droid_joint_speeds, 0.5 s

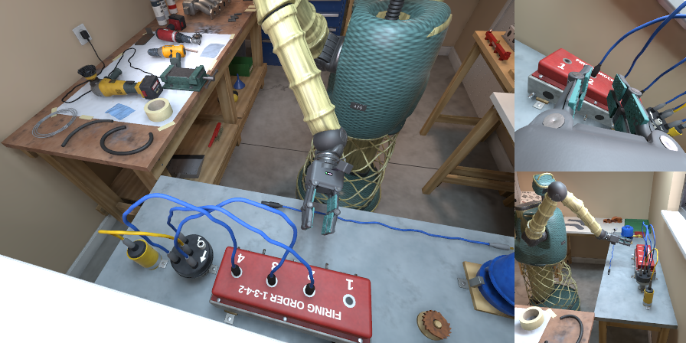R joints 140 11 37 123 18 56 127, 780 59 1022, 93 27 -24, 32 -91 25, 38. Torso joints 504. Base. Camera 1038 97 1536, -49 -37 -79, -52 85 -8

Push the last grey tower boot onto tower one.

[0.31, 0.12, -0.23, 0.05, -0.05, -0.86, -0.37, 0.64, -0.003, 0.000, 0.000, 0.000]
